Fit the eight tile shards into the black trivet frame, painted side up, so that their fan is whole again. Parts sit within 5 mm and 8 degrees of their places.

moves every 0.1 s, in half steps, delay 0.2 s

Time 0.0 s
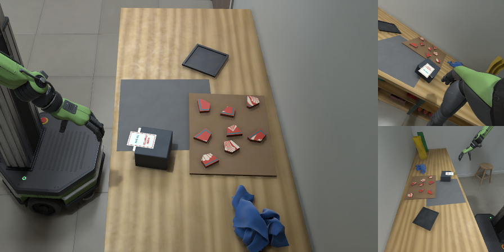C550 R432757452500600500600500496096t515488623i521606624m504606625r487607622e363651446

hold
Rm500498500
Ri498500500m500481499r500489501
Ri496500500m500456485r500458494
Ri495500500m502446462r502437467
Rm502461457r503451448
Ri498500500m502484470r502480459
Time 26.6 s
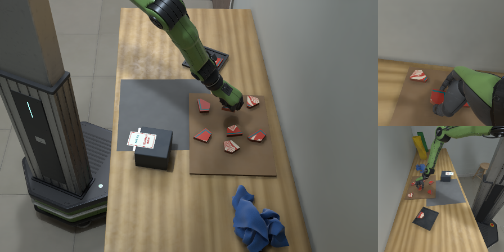C550 R555793517510597520590500456022t515521624i515574625m506543569r490541561e493683505

hold
hold
hold
hold
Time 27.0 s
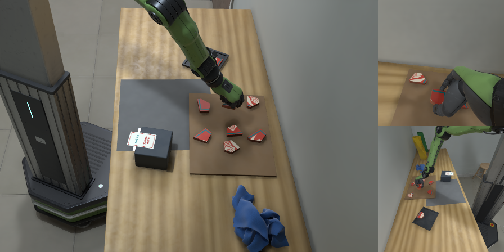C550 R554789517510597520590500456022t515521624i515574625m506543569r490541561e493680505

hold
R501492517499500497500
R504486535500502494500
R503482558501504490500
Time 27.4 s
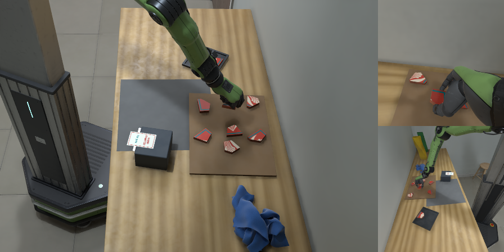C550 R555790517510597520590500456022t515521624i515574625m506543569r490541561e493680505

R496484572500504485500
R485486588501506484500
R474490597503506484500
R469494601502508486500
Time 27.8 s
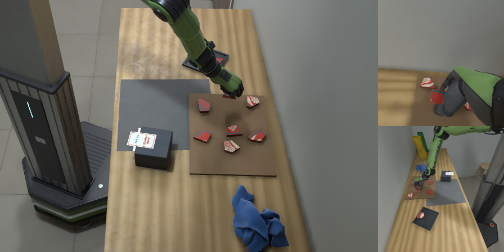C550 R555787527517596520589494454022t515521624i515574625m506543569r490541561e496679508

R467498605503510490500
R465500604503512497500
R466502603504512501500
R468514595505514506500
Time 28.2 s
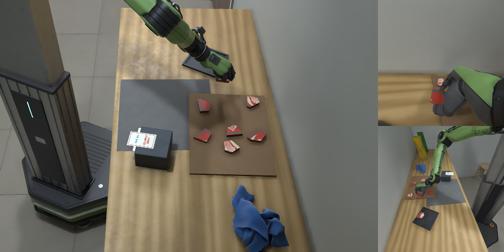C550 R549785550528594520584486448022t515521624i515574625m506543569r490541561e490691507

R470526589505514510500
R474536571504512514500
R479538554504510514500
R487532534503508509500
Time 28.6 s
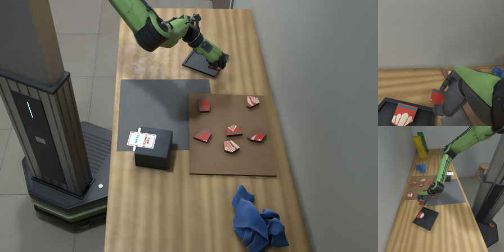C550 R542789570525595520579492439022t515521624i515574625m506543569r490541561e482711514

R493522521502504507500
R495512509
R497504503
hold
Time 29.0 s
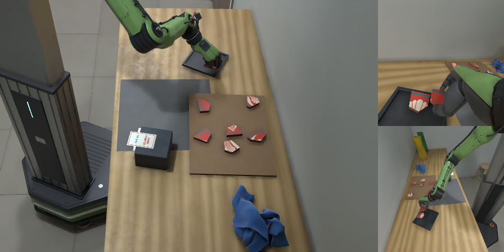C550 R540795576520596520577497436022t515521624i515574625m506543569r490541561e477721523

hold
R498502499500502500500
R496504499500504500500
R496506499
R498508499499502502500
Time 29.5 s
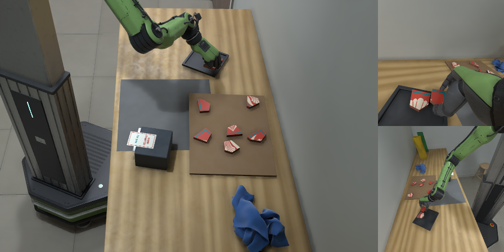C550 R539796576519596520576498435022t515521624i515574625m506543569r490541561e477722523

R500512500
R500514500499500502500
R500514500501500503500
R500512500t501504499i500496499
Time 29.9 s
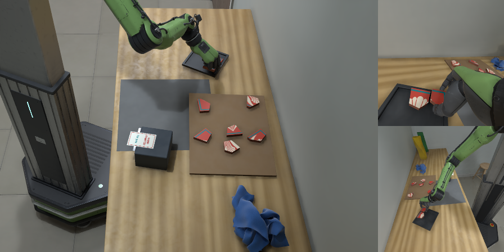C550 R539798576518596520575499434022t515521624i515574625m506543569r490541561e476723524

R500508500
R498506499
hold
R500500500500500500500
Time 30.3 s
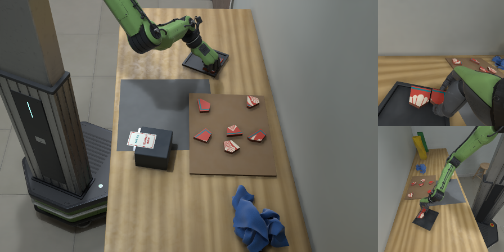C550 R539800576517596520575500434022t515521624i515573625m506543569r490541561e476724525

R500500500
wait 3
R499502502500498500500t500503500i500497500
Rt500501500i500499500
R499500502t500499500i500501500
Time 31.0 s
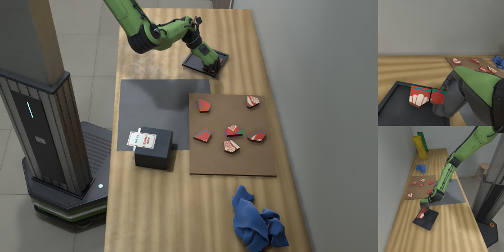C550 R539800576517596520575501434022t515521624i515573625m506543569r490541561e475724525

R500496500t500499500i500501500
R500492500t500499500
R500484500499500497500
R497476501499500496500t500499500m500500501r500500501
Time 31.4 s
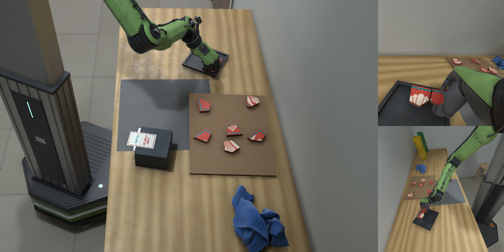C550 R539800576517596521576500435024t515520624i515574625m506543569r490541561e475724525

R497470501502500494500t500498500m500500503r500499503
R497470501502500494500i500501500m500500504r500499504
R500480500
R500492500m500500502r500500502
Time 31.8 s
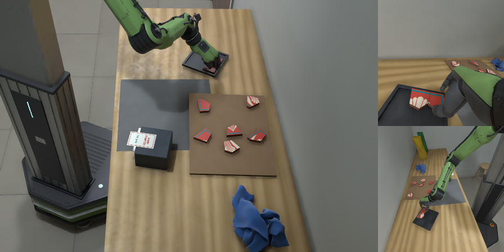C550 R539796576519596520576499435025t515519624i515575625m506543569r490541562e477722523

hold
Rm500500501
R501498498498500499500t500498500i500502500
R499488489496500499500
R498476474493500496500t500498500
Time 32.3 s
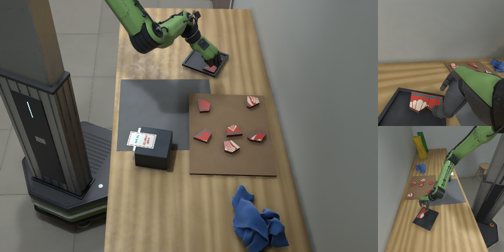C550 R539793576521596521576497435026t515518624i515576625m506543573r490540566e478720522

R497466455488500492500
R496464438484502491500
R493468420480502492500
R494474406478502491500
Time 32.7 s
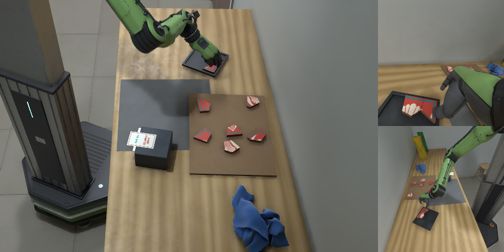C550 R539789571524596516576492435029t515516624i515577625m506543574r490540566e479716518

R494480400477502493500
R492486397477502493500
R492492397476502495500
R493494395478504495500
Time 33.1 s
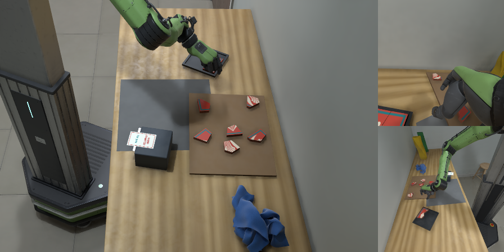C550 R538783552530595501574477436029t515516624i515577625m506543574r490540566e483704509

R493496395480504496500
R493498395480504498500
R490502396481502500500
R491504395482502503500
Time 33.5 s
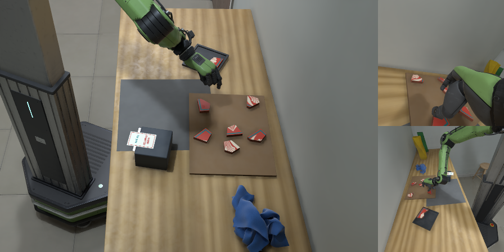C550 R536782530533593486572466439029t515516624i515577625m506543574r490540566e486693503

R490512396487502507500
R490520398491502510500
R487534408500500515500
R485544420505498518500
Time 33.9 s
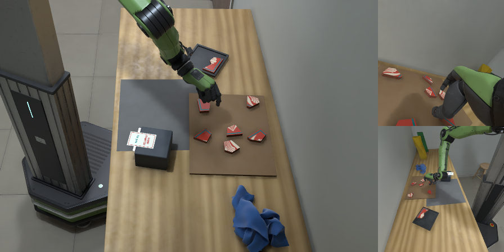C550 R535783508531592475572460443029t515516624i515577625m506543574r490540566e485687499

R487542440509498519500
R488534458510496516500
R491522476507496511500
R494514486504498508500
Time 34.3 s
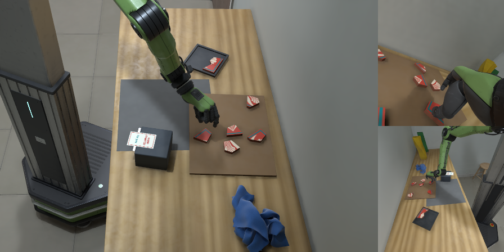C550 R532790491521595478576470443029t515516624i515577625m506543574r490540566e481686495

R497508495503500503500
hold
hold
hold
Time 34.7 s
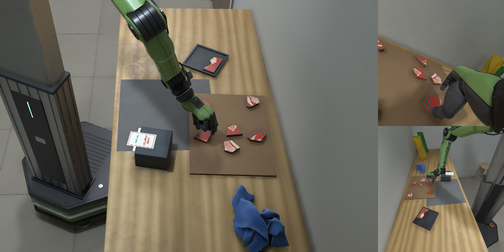C550 R530794488515597481579477443029t515516624i515577625m506543574r490540566e480686494

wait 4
R499512497511498505500
R498526493524498512500
R499530491529498513500
R502524494527498513500
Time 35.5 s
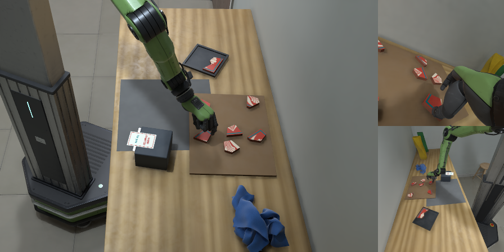C550 R530795488514598485579479442029t515516624i515577625m506543574r490540566e480686493

R503516497520498508500
R501508498513498506500
R500504500
R500500500502500501500
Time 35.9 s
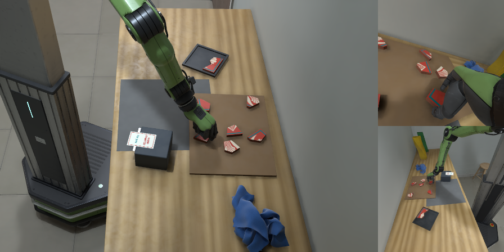C550 R530800487506600503581497441029t515516624i515577625m506543574r490540566e478686493

hold
Rt500505500i500497500
Ri500496500
Rt500505500i500496500
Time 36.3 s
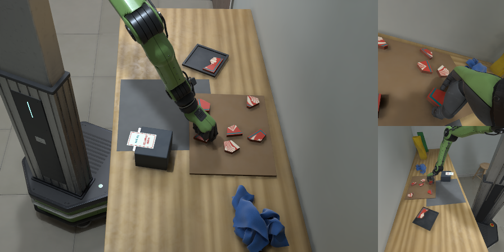C550 R530801487505600506581500442029t515516624i515577625m506543574r490540566e478686493

Rt500504500i500496500
Rt500499500i500496500
Rt500502500i501498500
Rt500504499i501497500m500500498r500500498
R499496502494500498500t500506499m500500497r500500497
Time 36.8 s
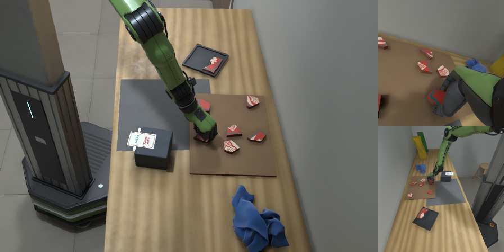C550 R530801487505600506581500442023t515520624i515573625m506543574r490540566e478686493

R499490504489500495500m500500497r500500497
R498484506481502492500i500496499m500500497r500501497
R496476505474502488500i500495499
R496470505473502487500t501504500m500501498
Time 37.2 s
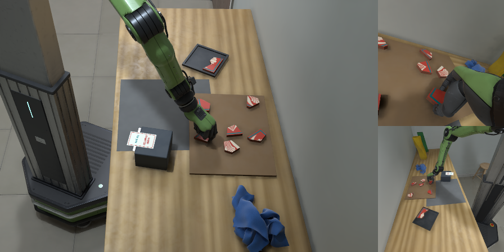C550 R530800487506600502581496442022t515522624i515574625m506543571r490540563e479686493

R496470505474502488500
R497480503483502493500
hold
hold
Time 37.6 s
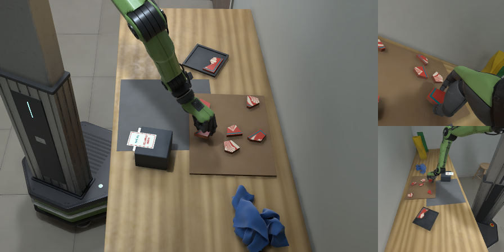C550 R530794488514598484579479442022t515521625i515573625m506544568r490541561e480685493

hold
hold
B500500502
B500500512
B500500529
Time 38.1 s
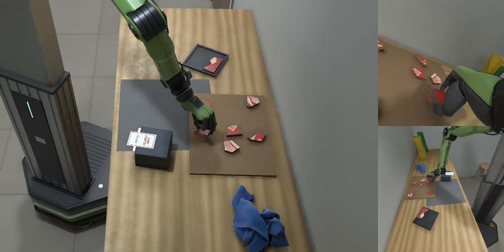C550 R530794488515597481579477443023t516521625i515573625m506544568r490541561e480685493

R501500503 B500500544
B500500550
B500500544
B500500526
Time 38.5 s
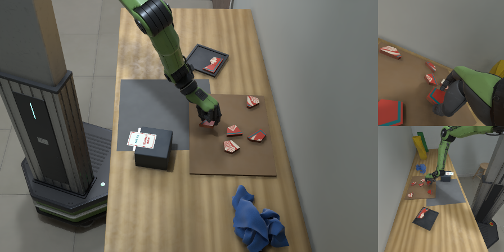C550 R535794501517597483583477450023t516521625i515573625m506544568r490541561e484685500

hold
R497498495500500500500
hold
hold
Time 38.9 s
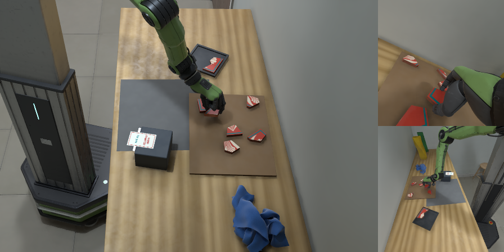C550 R539794511518597484586477456023t516521625i515573625m506544568r490541561e488686509

hold
R503490511494498498500
R508478521489494495500
R515468540483488493500
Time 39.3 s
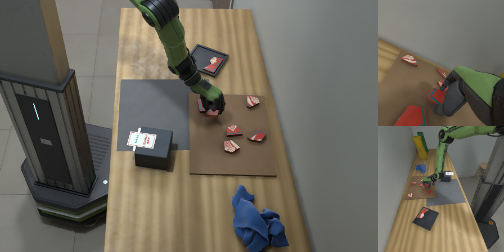C550 R538793511518597484586476456023t516521625i515573625m506544568r490541561e488685509

R520460557480484492500
R524460579478476495500
R525466594479470500500
R524478598485466508500
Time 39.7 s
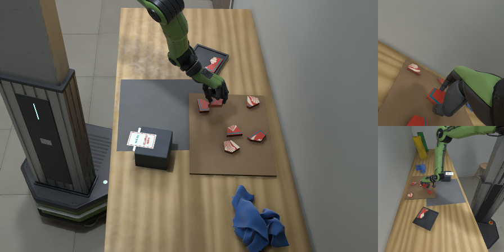C550 R541788518524594475588468465023t516521625i515573625m506544568r490541561e492683512

R520488592491464514500
R514498582497464518500
R510502576498464518500
R507506573500464519500
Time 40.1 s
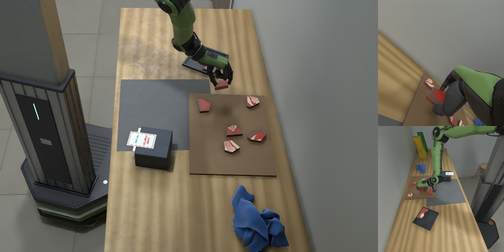C550 R547783539526592471595471493023t516521625i515573625m506544568r490541561e498681520

R503508570502464521500
R501508565502466521500
R499506563502466520500
R497508562502466520500
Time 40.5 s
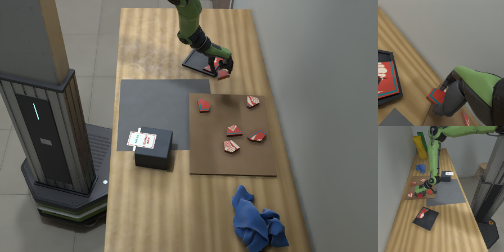C550 R548784553519595477597485518023t516521625i515573625m506544568r490541561e503677526

R496508561504466520500
R492506558504466520500
R490504553504466520500
R485504550506464521500
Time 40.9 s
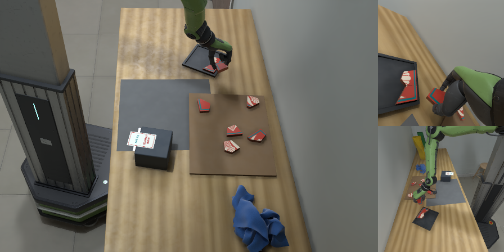C550 R547786566510598483591498541022t516521625i515573625m506544568r490541561e505675531

R479504546507464519500
R475502540507464519500
R473502533509466518500
R468502530510464516500
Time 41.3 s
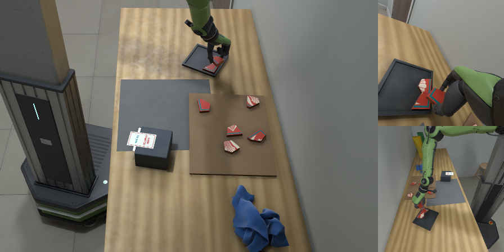C550 R544787575501599487579507560022t516521625i515573625m506544568r490541561e507673534

R463502524510464516500
R460500521512464516500
R457500516512466514500
R456498514513466512500
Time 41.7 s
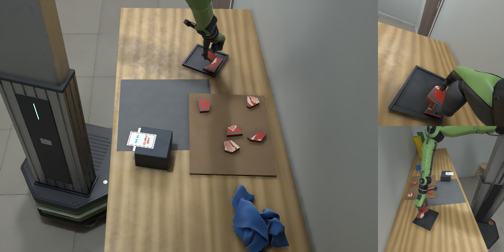C550 R536787582491599493557511581022t516521625i515573625m506544568r490541561e506675533

R455496511513466510500
R460494508513470510500
R467494504510476507500
R476496503507484504500
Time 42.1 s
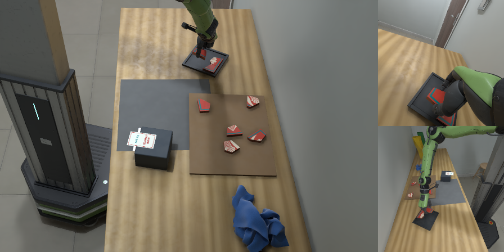C550 R526787585483599499535507593022t516521625i515573625m506544568r490541561e505677531

R485496502505490504500
R491496501
Rt499504499
hold
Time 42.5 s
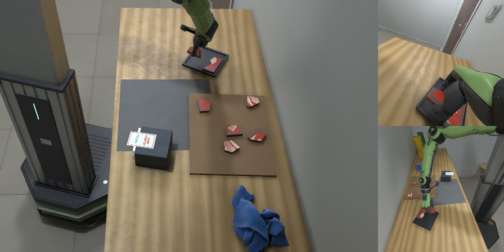C550 R522786586480598502525503597022t516521625i515573625m506544568r490541561e504678530

R500500500500500500500
hold
R500510500e500512500
R500526500e500528500
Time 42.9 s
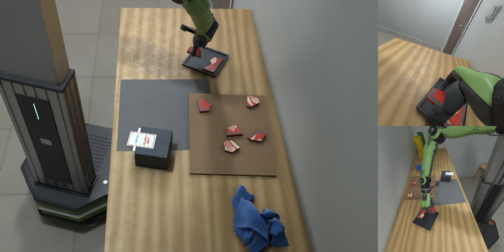C550 R522786586480598502524503597023t515521624i515573625m506544568r490541561e504678530

R499542502e500542500
R499544502e500544500
R499536502e500536500
hold
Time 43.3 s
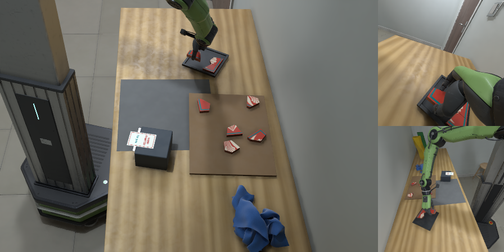C550 R522792586480598502524503597023t515521624i515573625m506544568r490541561e504683530

hold
hold
hold
hold
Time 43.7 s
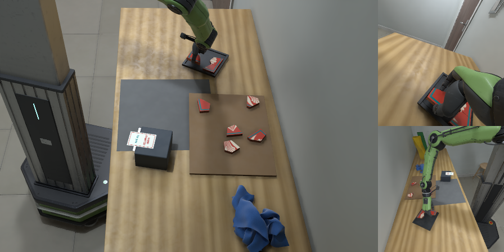C550 R522795586480598502524503597023t515521624i515573625m506544568r490541561e504688530

R498504499500502500500t501504500
R494506498500504500500
R494508498501504498500
R498506499499502496500
R498510499500500492500
